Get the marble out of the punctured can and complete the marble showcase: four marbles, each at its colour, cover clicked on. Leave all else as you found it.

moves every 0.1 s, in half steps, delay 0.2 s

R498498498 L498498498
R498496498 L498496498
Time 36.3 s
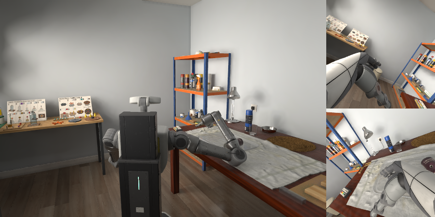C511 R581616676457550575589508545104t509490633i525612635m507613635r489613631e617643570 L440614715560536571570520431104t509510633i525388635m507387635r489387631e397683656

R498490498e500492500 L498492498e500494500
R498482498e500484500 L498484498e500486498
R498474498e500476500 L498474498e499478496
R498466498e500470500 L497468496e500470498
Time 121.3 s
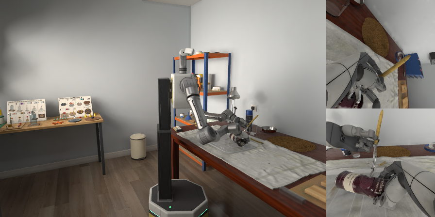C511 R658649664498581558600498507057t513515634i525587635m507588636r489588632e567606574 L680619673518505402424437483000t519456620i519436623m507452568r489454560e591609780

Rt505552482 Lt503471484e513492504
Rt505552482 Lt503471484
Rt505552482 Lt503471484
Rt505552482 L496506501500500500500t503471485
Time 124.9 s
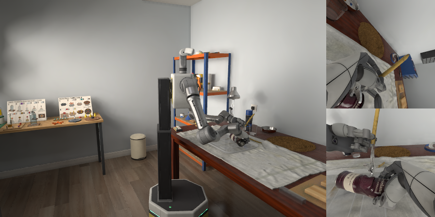C511 R658649664498581558600498507057t513515634i525587635m507588636r489588632e567606574 L674617672519503402416449482000t519456620i519436623m507452568r489454560e582613779

Rt505552482 L527516503499500527500t503471484
Rt505552482m500481494 L517512503499500518500t503471484
Rt505552482r500492498 Lt503471484
Rt505552482r500492498 L498500500500500502500t503471484
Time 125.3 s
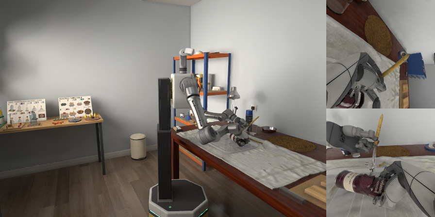C511 R658650664498581558600498506057t513515634i525587635m506588636r489587632e567606575 L680620673518506402427434483000t519456620i519436623m507452568r489454560e591608781

Rt505552482 L496500501t503471484
Rt505552482 Lt503471484
Rt505552482 L502504500499500506500t503471484
Rt505552482 L506510501498500513500t503471484
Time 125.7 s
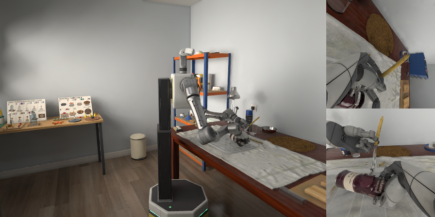C511 R658650664498581558600498506057t513515634i524587635m506588636r489587631e567606575 L680620673518506402428433482000t519456620i519436623m507452568r489454560e592608782

Rt504552482 L508512500499500515500t503471484
Rt504552482 L506510501501500514500t503471484
Rt504552482 L504508501500500512500t503471485e525480505
Rt504552482 L504508501500500510500t503471485
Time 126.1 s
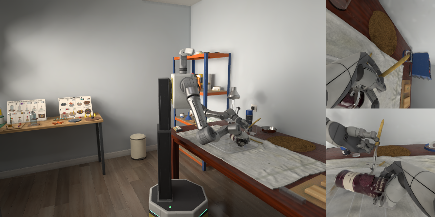C511 R658651664498582558600498506057t513515634i524587635m506587636r489586631e566606575 L682622673518507402435426483000t519456620i519436623m507452568r489454560e596605782

R498498500499500494500t504552482 L502508502500500508500t503471484
Rt504552482r500493499 Lt503471484
Rt504552482 Lt503471484
Rt504552482r500493499 L496498499t503471485
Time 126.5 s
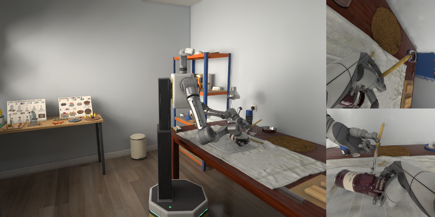C511 R657651664499582558600497506056t513515634i524587635m506587635r489585631e566607575 L683623673517509402439423483000t519456620i519436623m507452568r489454560e599602783

Rt504552482 L496498499500500498500t503471485
Rt504552482 L489494498500502488500t503471485
Rt504552482 L481488496501502473500t503471484
Rt504552481 L473484495501500465500t503471484
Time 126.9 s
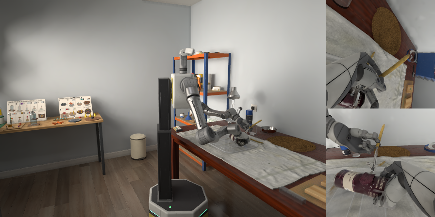C511 R658651664499582558600496506056t513515634i524587635m506586635r489585631e565607575 L683623673517508402437424483000t519456620i519436623m507452568r489454560e598603783

Rt504552481 L469482496501500463500t503471484
Rt504552482 L467482498501500463500t503471484
Rt504552482 L467482498503500463500t503471484
Rt503552482 L467484498503500463500t503471484
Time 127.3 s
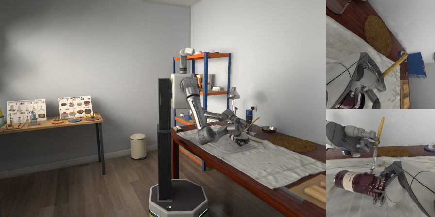C511 R658651664500582558600496507056t513515634i524587635m506586635r489585631e565607575 L678619672518505402420442482000t519456620i519436623m507452568r489454560e587611780

Rt503552482 L467484496501500463500t503471484
R498496500t503552482 L477486498499500465500t503471484
Rt503552482 L490488500500500469500t503471484
Rt503552481 L508482500499500476500t503471484
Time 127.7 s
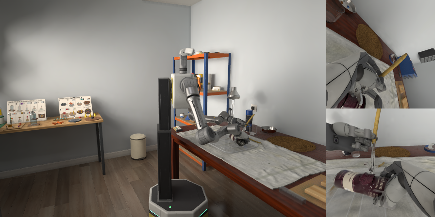C511 R658650664500582558600496507056t513515634i524587635m506586635r489585631e565607575 L672617672519503402409463481000t519456621i519435623m507452568r489454560e575618775

R498500500498500500500t503552482 L527476503500500480500t503471484
Rt503552481 L534466510501500482500t503471484
Rt503552481 L532460520501500482500t503472484
Rt503552481 L511458545501500485500t503472484e511488537
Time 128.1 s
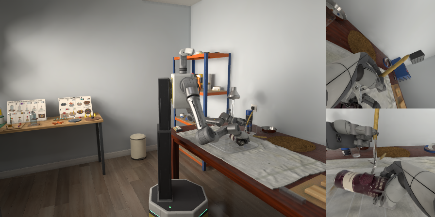C511 R658651664500582557600496507056t513515634i525587635m506586635r489585631e566607575 L677612673519500402404478481000t519456620i519435623m507452568r489454560e575618771

Rt503552482 L485460570500500490500t503472484e490484567
Rt503552482 L470462587501498494500t503472485e475480582
Rt503552481 L467464592499500494500t503472485e467476584
Rt503552481 L467464592499500494500t503472485e465472582
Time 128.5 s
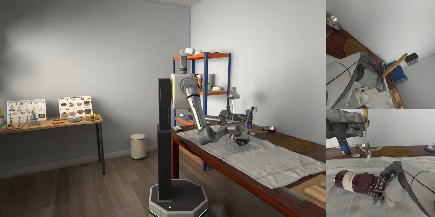C511 R658650664500582557600496507056t513515634i525587635m506586635r489585631e565607575 L676604685520500402403485481000t519456620i519435623m507452568r489454560e574615783

Rt503552482 L466466590499500494500t503472484
Rt503552482 L466466590501500494500t503471484
Rt503552481 L466466590t503472484
Rt503552481 L466464590499500494500t503472485
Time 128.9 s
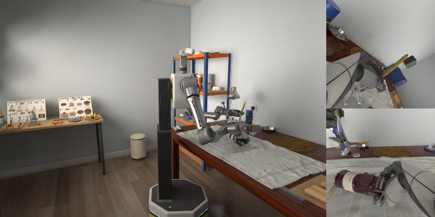C511 R658651664500582557600496507056t513515634i525587635m506586635r489585631e565607575 L670598705520499402403488480000t519456620i519435623m507452568r489454560e566609800

Rt503552482 L466464590499500494500t503472484
Rt502552482 L466466590499500494500t503472484
Rt502552481 L468466588t503472484
Rt502552481 L477476559499500496500t503472485
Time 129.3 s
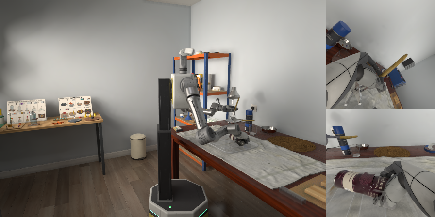C511 R658651664500582557600496507056t513515634i525587635m506586635r489585631e565607575 L663591724520498402402491480000t519456620i519435623m507452568r489454560e555599815

Rt502552482 L488488525t502472485
Rt502552482 Lt502472485
Rt502552481 Lt502472484
Rt502552481 Lt503472484
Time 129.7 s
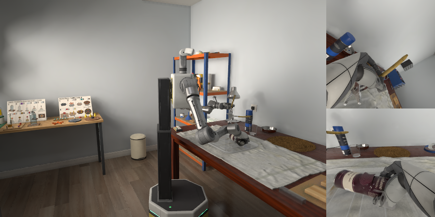C511 R658651664500582557600496507056t513515634i525587635m506586635r489585631e566607575 L660588732520498402402492480000t519456620i519435623m507452568r489454560e551595820

Rt502552482 Lt502472484
Rt502552482 Lt502472485
Rt502552481r500494500 L496498499t502472485
Rt502552481 Lt502472485
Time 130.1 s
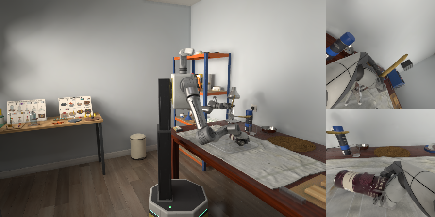C511 R658650664500582557600496507056t513515634i525587635m506586635r489585631e566607575 L660588732520498402402492480000t519456620i519435623m507452568r489454560e551595820

Rt502552482 Lt502472484
Rt502552482r500493499 L498498498t502472484
Rt502552482 Lt502472484
R498486500498500502500t502552481 Lt502472485
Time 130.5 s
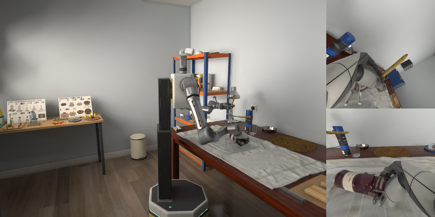C511 R658651664500582557600496507056t513515634i525587635m506586635r489584631e566607575 L660588732520498402402492480000t519456620i519435623m507452568r489454560e550595819

R498460500498502509500t502552481 Lt502472485
R496444501495506517500t502552481 Lt502472485
R496452503495508527500t502552481m501484495 Lt502472484
R497464505494510534500t502552482i498468492r500495499 Lt502472484
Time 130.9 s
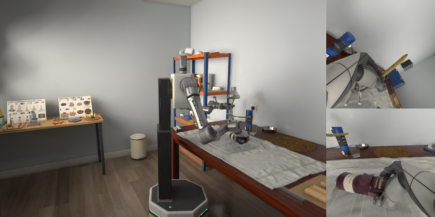C511 R657644664495583556600502504055t513515634i525587636m506586635r489582631e569604573 L660588732520498402402492480000t519456620i519435623m507452568r489454560e550595819

R497472505493510536500t501552482 Lt502472484
R495478505493510536500t501552482m500485496 Lt502472485
R495482507493512538500t501552481 L498496498502500498500t502472485
R495486507495512538500t502552481e559478511 Lt502472485
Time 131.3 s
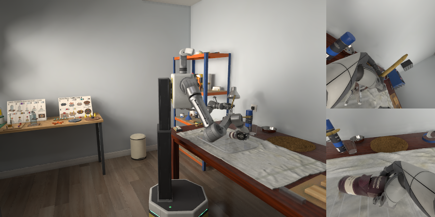C511 R656639665479582554596527496055t513515634i526587636m508585635r489581631e581600574 L660588732520498402402492480000t519456620i519435623m507452568r489454560e550595819

R497490505495512538500t502551482 Lt502472484
R496494503497512535500t502551482 Lt502472484
R496496503497512535500t502551482 Lt502472484
R496498503499512537500t502552481 Lt502472485
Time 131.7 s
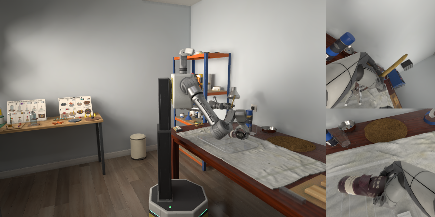C511 R655637666462575554584552486055t513515634i526587636m508585635r489581631e591596576 L660588732520498402402493480000t519456620i519435623m507452568r489454560e550595819

R494498503501512536500t502552481r501496500 Lt502472485
R494496503501514536500t502551482 Lt502472484
R494498503501514535500t502551482 Lt502472484
R494498503502514534500t502551482r500495499 Lt502472484
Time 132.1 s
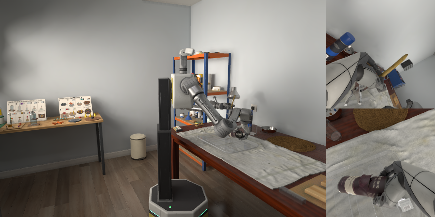C511 R653636667449563559565573479055t513515634i526587636m508585635r489581631e598595580 L660588732520498402402493480000t519456620i519435623m507452568r489454560e550595819

R494500503505514536500t502551482 Lt502472485
R494500501505514536500t502552482i496468492 Lt502472485
R494500501504512534500t502552482 Lt502472484
R494502501506514533500t502552482 Lt502472484
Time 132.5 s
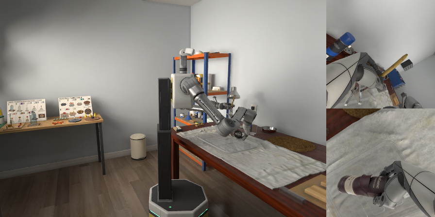C511 R652636668441546566542588476055t513515634i526587636m508585635r489581631e601595584 L660588732520498402402493480000t519456620i519435623m507452568r489454560e550595819

R493502503509514535500t502551482 Lt502472484
R492502502511514535500t502551482 Lt502472485
R492502502510514533500t502551482 Lt502472485
R490504502510514533500t502551482 Lt502472484
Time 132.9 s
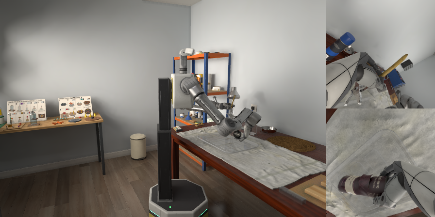C511 R651636670439526574516596479055t513516634i525587636m507585635r489581631e603596587 L660588732520498402402493480000t519456620i519435623m507452568r489454560e550595819

R490504502510514533500t502551482 Lt502472484
R491502504513516534500t502551482 Lt502472484
R491502504513516534500t502551482 Lt502472485
R490502502512514532500t502551482 Lt502472485
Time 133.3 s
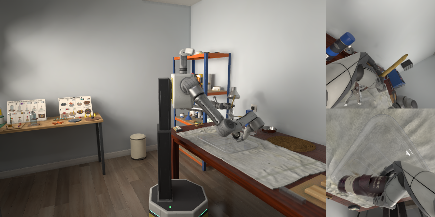C511 R650636671444505582489599487055t513516634i525587636m507585635r489581631e602598589 L660588732520498402402493480000t519456620i519435623m507452568r489454560e550595819

R490502502514514532500t502551482 Lt502472484
R489502504514514532500t502551482 Lt502472484
R489500504514514532500t502551482 Lt502472484
R489498504516514531500t502551482m499485497 Lt502472485
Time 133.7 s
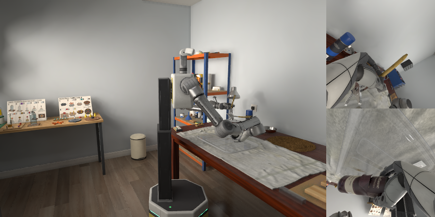C511 R648636672454484587465594499055t513516634i525587636m507585635r489581631e600601592 L660588732520498402402493480000t519456620i519435623m507452568r489454560e550595819

R489496504516514531500t502551482r501496499 Lt502472485
R487494505518514531500t502551482 Lt502472484
R489492504518516531500t502551482r501495499 Lt502472484i507532477
R487490505518516531500t502551481 Lt502472484
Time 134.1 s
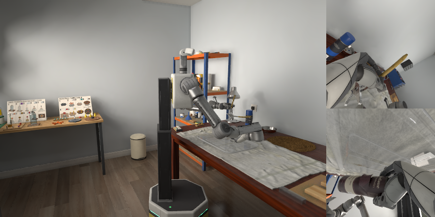C511 R647634673470464588445582514055t513516634i525587636m507585635r489581631e596605594 L660588732520498402402493480000t519456620i519435623m507452568r489454560e550595819

R487480507520514529500t502551481 Lt502472485
R487468507522514528500t502551482 Lt502472485
R489452506524514528500t502551482 Lt502472484
R487442507525512526500t502551482 Lt502472484
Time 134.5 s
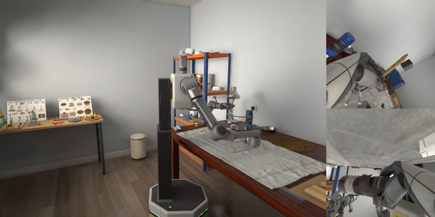C511 R646630675489447584431565532055t513516633i525587636m507585635r489581631e589609595 L660588732520498402402493480000t519456620i519435623m507452568r489454560e550595819

R487434507525512526500t502551482 Lt502472484
R487430507527512525500t502551482 Lt502472485
R487430507527514525500t502551482 Lt502472485
R487440507524512520500t502551482 Lt502472484
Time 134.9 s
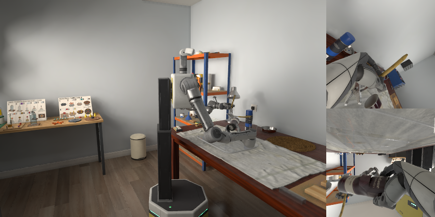C511 R644616676508433574424544549055t513516634i525587636m507585635r489581631e580613594 L660588732520498402402493480000t519456620i519435623m507452568r489454560e550595819

R493468503520506506500t502551482 Lt502472484
R496490503517502493500t502551482 Lt502472484
R500500502516500489500t502551482 Lt502472485
R500500502516500489500t501551482 Lt502472485
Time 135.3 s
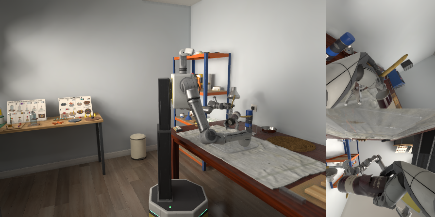C511 R643608677517424562425531558055t513516634i525587636m507585635r489581631e575616597 L660588732520498402402493480000t519456620i519435623m507452568r489454560e551595819

R498498502514500489500t501551482 Lt502472484
R498498500512500489500t501551482 Lt502472484
Rt501551482 Lt502472484
Rt501551482 Lt502472485
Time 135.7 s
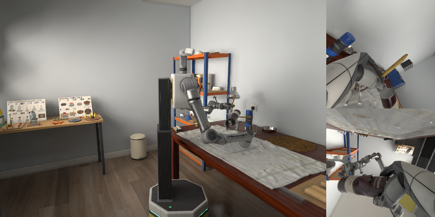C511 R644608677511417554427530561055t513516634i525587636m507585635r489581631e577617602 L660588732520498402402493480000t519456620i519435623m507452568r489454560e551595819

Rt501551482 Lt502472485
Rt501551482 Lt502472484
Rt501551482 Lt502472484
Rt501551482 Lt502472484
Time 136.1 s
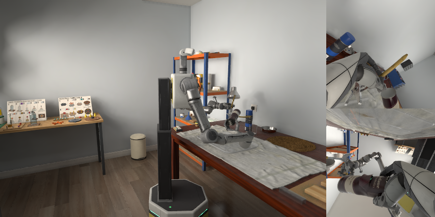C511 R644608677510416553427530561055t513516634i525587636m507585635r489581631e578617602 L660588732520498402402493480000t519456620i519435623m507452568r489454560e550595819

Rt501551482 Lt502472485
Rt501551482 Lt502472485
R498506498497500494500t501551482 Lt502472484
R499524496487502486500t501551482 Lt502472484
R501540496480502479500t501551482 Lt502472484
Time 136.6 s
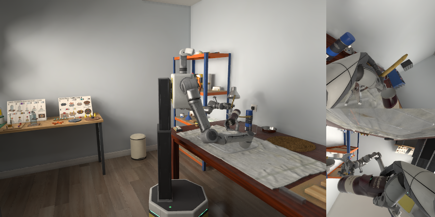C511 R644609677509416554428532561055t513516634i525587636m507585635r489581631e578616602 L660588732520498402402493480000t519456620i519435623m507452568r489454560e551595819

R501546496477502476500t501551482 Lt502472485
R499546496477504474500t501551482 Lt502472485
R499544496475504474500t501551482 Lt502472484
R499542496475504476500t501551482 Lt502472484
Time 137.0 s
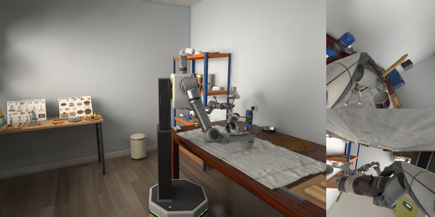C511 R644619676497426567436553556055t513516634i525587636m507585635r489581631e581614600 L660588732520498402402493480000t519456620i519435623m507452568r489454560e551595819

R502540498475504476500t501551482 Lt502472484
R499536496475504476500t501551482 Lt502472485
R499528496477504474500t501551482 Lt502472485
R500520498477502474500t501551482 Lt502472484
